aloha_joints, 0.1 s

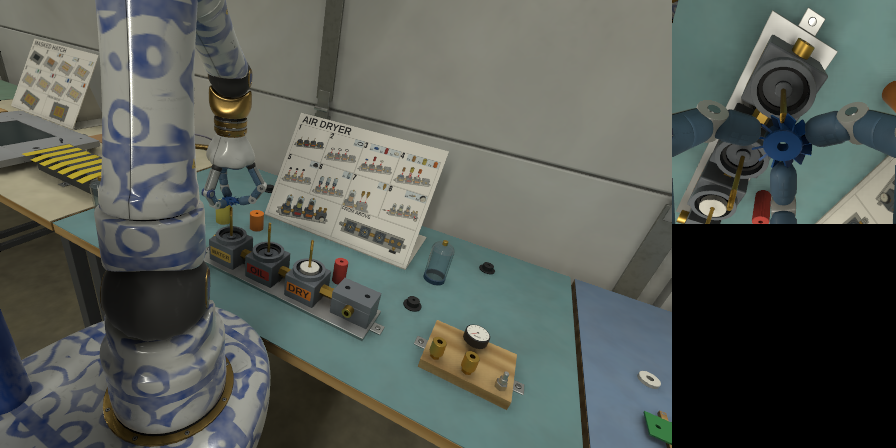R joints -40 7 -11 118 2 56 28, 375 182 146, 0 1 -100, 100 0 0, 31, tips 0 -25 132, 20 12 132, -20 11 131. Torso joints 508. Base. Camera -152 -301 510, 80 36 -48, 47 -87 13
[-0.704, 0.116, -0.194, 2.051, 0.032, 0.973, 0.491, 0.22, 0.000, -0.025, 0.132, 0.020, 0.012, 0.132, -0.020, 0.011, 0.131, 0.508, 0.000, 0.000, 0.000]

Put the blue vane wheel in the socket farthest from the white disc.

[-0.702, 0.124, -0.195, 2.055, 0.033, 0.962, 0.488, 0.12, 0.000, -0.020, 0.129, 0.013, 0.007, 0.128, -0.013, 0.007, 0.128, 0.508, 0.000, 0.000, 0.000]
